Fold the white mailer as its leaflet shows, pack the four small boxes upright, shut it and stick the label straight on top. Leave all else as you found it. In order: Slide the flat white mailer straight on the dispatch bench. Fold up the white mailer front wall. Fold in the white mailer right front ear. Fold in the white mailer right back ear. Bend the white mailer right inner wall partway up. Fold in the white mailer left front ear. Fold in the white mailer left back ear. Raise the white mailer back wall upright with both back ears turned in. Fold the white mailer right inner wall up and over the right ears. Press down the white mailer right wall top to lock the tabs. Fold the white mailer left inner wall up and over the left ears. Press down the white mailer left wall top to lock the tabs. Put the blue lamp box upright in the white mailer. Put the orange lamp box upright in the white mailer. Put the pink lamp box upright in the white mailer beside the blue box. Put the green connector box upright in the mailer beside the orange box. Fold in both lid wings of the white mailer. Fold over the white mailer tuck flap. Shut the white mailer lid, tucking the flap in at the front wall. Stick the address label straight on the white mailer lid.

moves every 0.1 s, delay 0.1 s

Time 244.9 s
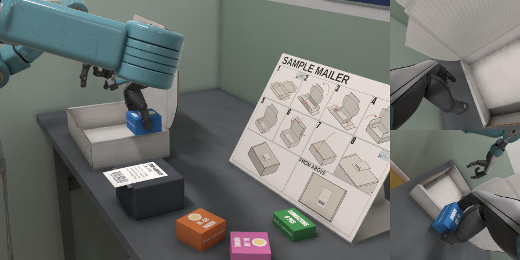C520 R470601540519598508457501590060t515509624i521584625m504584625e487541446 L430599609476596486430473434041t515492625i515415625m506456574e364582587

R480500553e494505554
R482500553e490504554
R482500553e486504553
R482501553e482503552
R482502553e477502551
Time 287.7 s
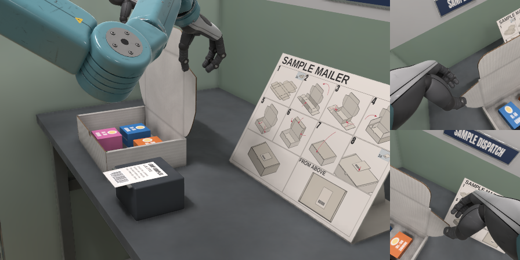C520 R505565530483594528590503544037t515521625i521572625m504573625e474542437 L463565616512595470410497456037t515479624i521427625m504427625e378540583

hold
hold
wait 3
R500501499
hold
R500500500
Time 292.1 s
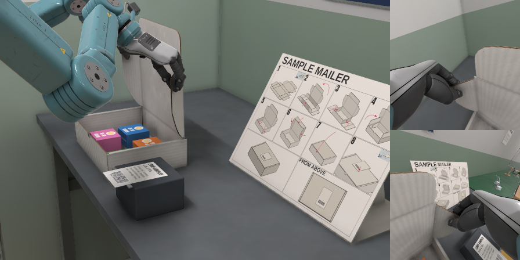C520 R491576531528589535581498442000t515542624i523553625m507556625e455559460 L455576604545589500496502400000t515461623i523451625m509446625e364560572

R486502503502500496500t504526488i497484493 L494503486501500496500
R489502503502499497500 L496502489501501496500
L499501494500501498500t505475489i496516492m496512494
Ri492483492m497489495 L501501497
Lt506475489m498510495
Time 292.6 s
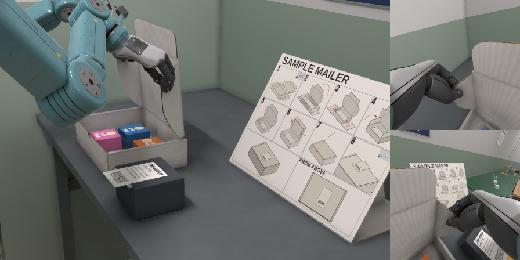C520 R486577531533587538580496440000t519541624i528553625m507553624e452561460 L453576600550587503498505400000t516461623i522449625m504449624e360563570

Lm502508496
Rt502528486m501491495
hold
Rt502527487i492483491m502492495 Lt506476490
R497500505500496500500t500513495i494490496m501496498 L500500491500504501500t503488496i500508497m500504498
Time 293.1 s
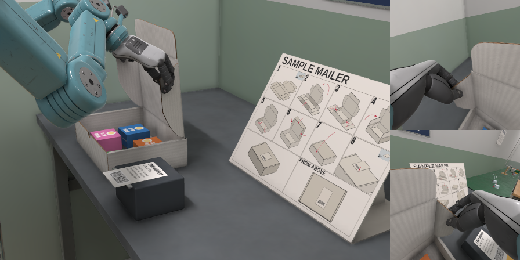C520 R486577531533587538580496440000t518541624i527553625m503552625e452561460 L453576599550587503497505400000t516461623i520449625m504449624e360563570

R495499507499492500500t501499500i502499500m500499500e505497497 L499500480500509502500t500500499i500499500m499500500
R493499507499489500500t502498500i505500500m499500500 L497500479500514502500t500501500m500499500
R493499507499488501500t500498500i503500499m499502500 L495501486500518502500t499502500i499501499m500498500
R493499505499486501500t499498500i501500499m499503500 L492503493501520501500t498502500i500503498m500497500
R493499501499482500500t498498500i501501499m500505500 L491504493501520501500t498503500i500503498m500496500
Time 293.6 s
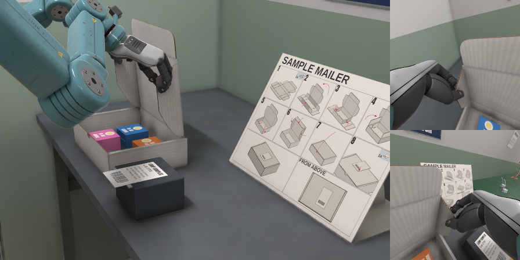C520 R484577533527588540588495452003t520537625i528557626m503553625e453560458 L451576593548588494478506403004t518463624i520440627m504448624e355564571

R492501497499480499500t496492499i498507499m500510500 L492504491501521501500t497510500i500493499m500489501
R490502496499479499500t495486499i496513499m501513500 L495504490501521501500t496517500i501487499m500484501e481492517
R489501499499479499500t495481499i494518499m501514501 L498503491501521501500t497523499i501484497
R491500501499480499500t498483500i492520498m501515501 L501502493500520501500t499515500i501485496m500484500
R493501502498480500500t500491500i493514497m501512500e511492481 L504501493500520501500t501506500i502489497
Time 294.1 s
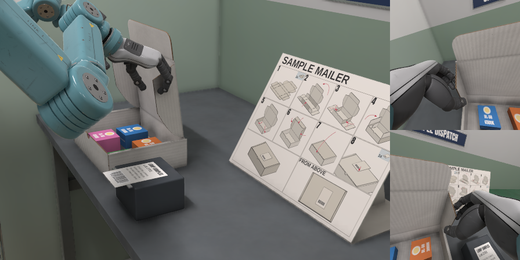C520 R479577532514588545598493484039t515520624i523578625m503569625e457560446 L447577589542589481445508417042t514484624i520422625m504431625e344561579

R495502504498480500500i494507498e512491483 L506500493501520501500
R497501506499481500500i496500499e511491485 L506500496501520501500i502500500
R498501507499481500500i498496501m500501500e511491487 L505499501501519501500i502504501
R501501506499481500500i500493501 L499499509501517500500i502506501
R504501502499482500500i502491502 L493499517501515500500i502506502
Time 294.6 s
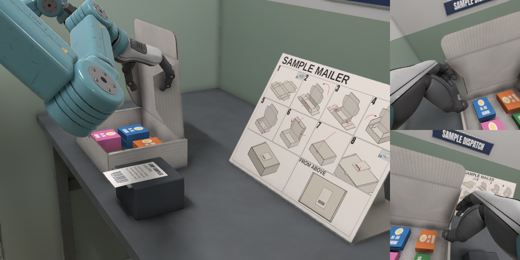C520 R477577534499589545598492519056t515514624i515591623m503579625e462556438 L449577588532590470421508439053t515486624i521414623m504421625e343555586

R507500494499484500500i503490502 L491502527496509499500i502505502
R509500484499486500500i503490502 L494505535489501496500i501505501
R516502477503491502500i502492501 L498507538484496495500i500503501
R524505475509498507500i502495501 L502508538482495495500i499501500
R530508477513503511500 L510508534482496495500
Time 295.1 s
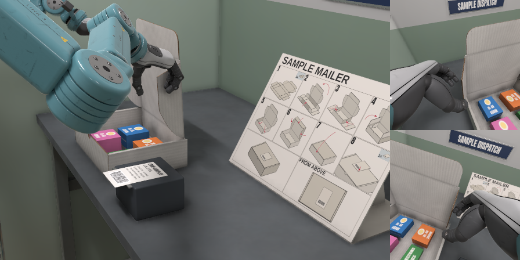C520 R482578527487588545591493540049t515514624i518578625m504579625e467549425 L446579604534582454417503444050t515486624i522422625m504421625e340550591

R533509480515505512500i503501500e497487467 L518509527483496495500i499499500
R533508488515505511500 L522508520486496496500
R533508498514504510500i501502500 L522507515489496497500
R530507506512504509500 L515505509493498498500
R525506509509503507500i500501500
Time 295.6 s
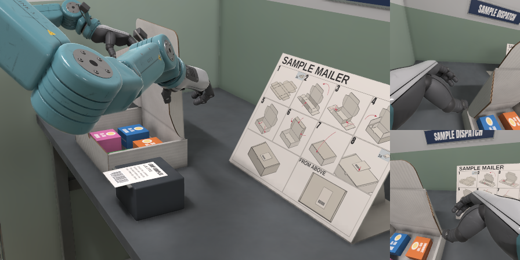C520 R498582522475570567594503533049t515515624i521579625m504579625e466545412 L456582615544564437421494439050t515486624i521421625m504421625e355548590

R515505507506502504500 L501501501
R506502504503501502500
hold
hold
L500501499
R498500505 L503500494500499500500
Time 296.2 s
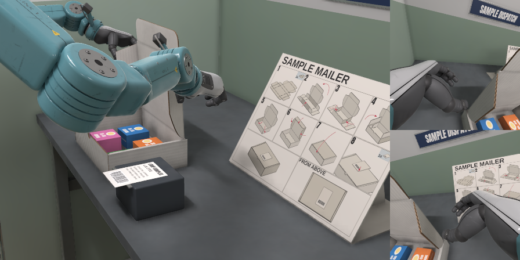C520 R504583525472563573595506531050t515515624i521579625m504579625e467545415 L457583615544563436421494439050t515486624i521421625m504421625e358547589

R496500512499500501500 L506500488500499501500
R495499516 L509500484499499501500
R494500517499499501500 L509500482499499501500
R489500515 L505500480
R483500512 L500500479
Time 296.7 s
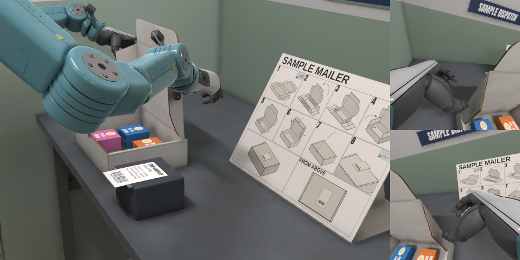C520 R502583531471563572595508531050t515515624i521579625m504579625e467547420 L460583609544563436422492438050t515486624i521421625m504421625e358549588

R482501512 L500501479
R485500515 L504501480
R490500515 L507500482t501501501
R493500514t502498501 L508500486t502501501
R496500509t503498501 L505500492t502501501
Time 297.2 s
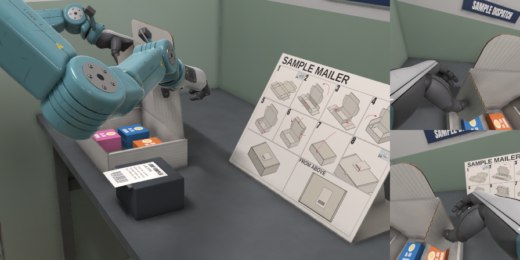C520 R494583538471564571595508532049t513516624i521579625m504579625e465552425 L461583599544563436422492438049t514485624i521421625m504421625e355552586

Rt503498501 Lt503501500
Rt504498500 L501500499
hold
Rt502502500i500497500m500498500 Lt502498500i500503500m500502500
R498500503t501505500i500495500m500496500 L502500497t501495500i500505500m500505500
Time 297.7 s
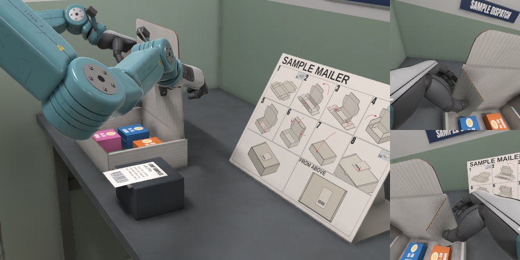C520 R494583540471564571595508532050t514514625i521579625m504579625e464553427 L463583597544563436422492438049t514485624i521421625m504421625e355553585

R497500505i500495500m500496500 L503499494i500505500
R496500506t501505500i500495500m500496500 L504500493t501496500i500505500m500505500
R497500507t501504500i500495500m500496500 L504500493t502496500i500505500m500505500
R497499507t501504500i500495500m500496500 L504500494i500504500m500504500
R497499506t501504500i500495500m500496500 L503500494t502502500i500504500m500505500
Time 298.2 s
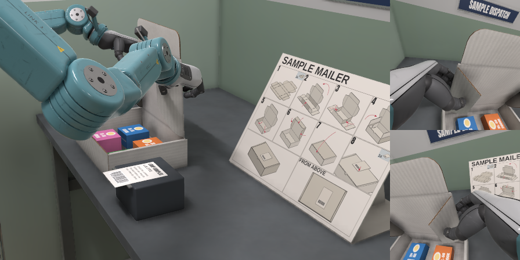C520 R492583542471564571595508532037t514521624i521572625m504573625e464554429 L464583595544563436422492438036t513479624i521428625m504428625e356553585

R497500506t501498500i500495500m500496500 L504500494i500504500m500504500
R498500506i500495500m500496500 L504500494i500504500m500505500
R498500505i500495500m500496500 L504500495t502503501i500504500m500505500
R498499505i500495500m500496501 L503499496i500504500m500502500
R498499505i500494500m500496501 L503499496i500505500m500499500
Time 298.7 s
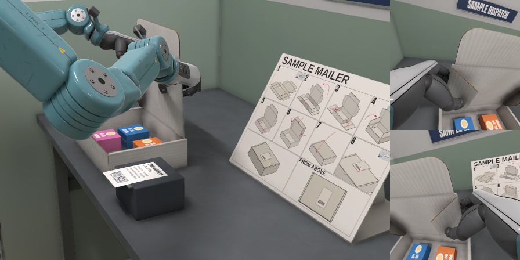C520 R491583544471564571595508532029t513522624i521564626m504567625e463554431 L465583593544563436422492438030t513479624i521434625m504435625e357553584

R499499505i500494500m500495500e502498504 L504499496i500505500
R499499505t503505500i500497499m500498499 L504499496i500505500
R499499505t504517497i500492497m500496498 L503499497i500505500
R498499505t505527493i499486494m501494497 L503500498i500505500
Rt504526492i499484493m501492496 L503500498t503492499i500503498m500502499
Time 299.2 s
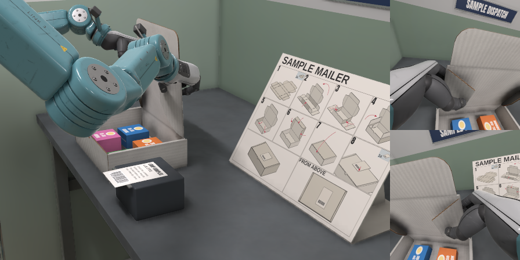C520 R491583546471564571595508531021t513525624i521558625m504563625e464554433 L467582591544563436422492438028t513481624i521441626m504434625e358553583

R499499503t502521493i499483493m500490497 L503499498t503480496i499508496m501506498
Ri499485494 Lt504471492i499514494m501509497
R499499501t501517494i499484494 L500499500t503474492i499515494
Ri500486495 Lt500488497i499512496m500504499
Rt502513496i503489496m501496499 Lt499498500i499508498m500501501
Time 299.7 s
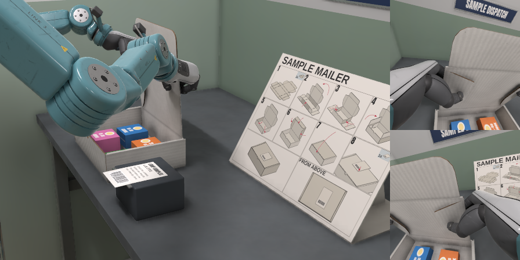C520 R491582547471563572595508532004t513535622i517552623m504556623e464554434 L467582591544563436422492438006t516465622i521447623m505442623e358553583

Lt500496499i499509497
Ri502490496 Lt500492498i500509496m500501500
Rt501519494i499487495m500494498 L500500499t501488496i500510495m500502499
Rt501515495i499490496m500495498 Lt501490497i500508496
R499500499500501500500t500505498i500497498m500498499 L501500500500502500500t500497499i499503499m500501500
R499500498500502500500t500499500i501500500m500501500 L502500501t500501500i499499500m500499500
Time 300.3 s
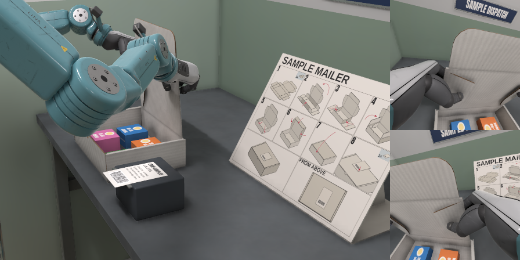C520 R491582547471564571595508532004t514534623i520551624m504555624e464554434 L467582591544563436422492438006t514467623i521449624m505443623e358553583

R500500497501502500500t500499500i501501500m500502500 L501500502500502500500t500502500i499498500m500498500
R500500496t500498500i500502500m500502500 L498501503t500502500i500498500m500496500
R500501494t501498499i500502499m500502499 L495501504t500502500i500498500m500496501
R500501492t501496499i500507499m500506499 L493501505t500504500i500493500m500493501
R501501489t501490500i500517499m500513499 L492501507t500509500i500484500m500489501
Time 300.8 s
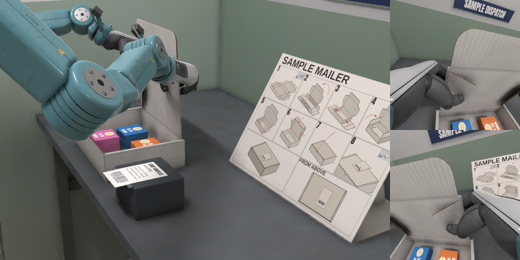C520 R490583546472563573595508530014t513529623i521556625m504560625e463555432 L467582592542563435420492440015t514473623i520444624m505440623e359553583

R502501486t502483500i500522499m500514499 L491501509t501510500i501481500m500490501
R503501484t502478500i499526499m500518500 L490501511t501508501
R506501482t502474499i500519500m500520500 L489501515t501506501i501496501
R515501474t502472497i500514501m500518501 L487501528i500502501
R521502467499499500500t500485500i500513502m500517501 L486497538501500500500t500496500i500501500
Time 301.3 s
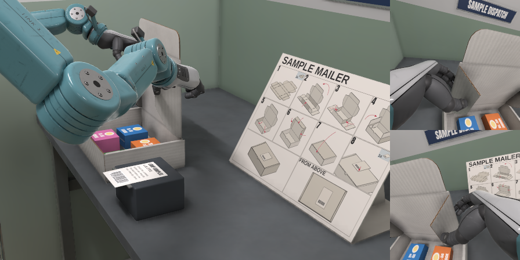C520 R492583538473563573595508529067t516503624i521587624m504584624e463554425 L462583597542563435420492440044t515485624i521424625m505428625e356552585

R521508469496494498500t499497501i500510501m500511501 L487482536505500500500t500493500i500501500e495484516
R517516477493488496500t499505502 L490466527510501500500t501484498i500507499m500503500
R511520488491486495500m500502500 L494453514513502501500t500497500i500502500m500499500
R506520496491486494500 L499447503514502501500t500493499i500505499m500502500
R502520500491485494500 L502445496515502501500t499504501i500497501m500498501
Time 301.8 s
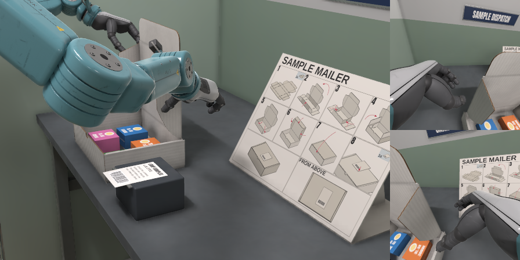C520 R501589525466570563591506542094t515492624i521601626m504601626e469543417 L456570612541571443420499441030t516475624i521430625m505429625e353544593

R501520502491485494500e512489517 L504446491516502501500
R501521503490485494500e510493520 L509452481515502501500
R500523504491485494500 L515460470514502501500
R498526507492484494500 L522475460512502501500
R496528511494484493500 L525487454510502501500
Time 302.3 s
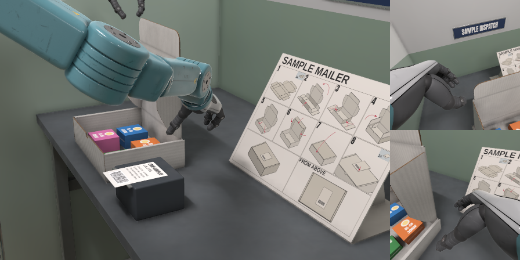C520 R501601525461583540577506564094t515492624i521601626m504601626e474540426 L460545605538585463417513445036t515478625i521427626m505428626e355535598

R492531517499487493500 L526495451508502501500
R488532521503490494500 L526498451507501500500
R488528521505493496500 L526500451507501500500
R491521518506496497500 L526500451507501500500
R495512510504498498500 L527499451507501500500e533495479
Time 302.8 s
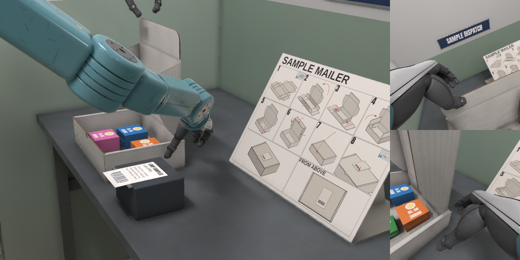C520 R497616534462587531561499579094t515492624i521601626m504601626e470548441 L473542581536590476416520450036t515479625i521427626m505428626e370535591

R498504503 L526500451507501500500
L524500454507501500500
L522500458506501501500
L519499465505501500500
L514500473504501500500
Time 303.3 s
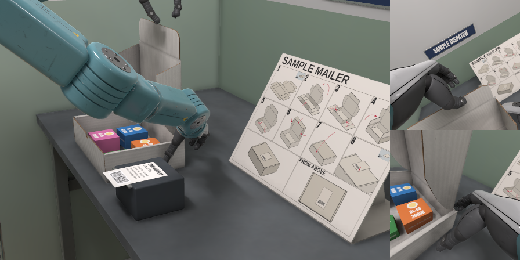C520 R495619536463586534560495580094t515492624i521601626m504601626e467551444 L487542557535593487415525454036t515479625i521427626m505428626e388532579

L507500485
hold
hold
hold
R495501497502499500500 L500505500501500499500t500496500i500504500m500504500
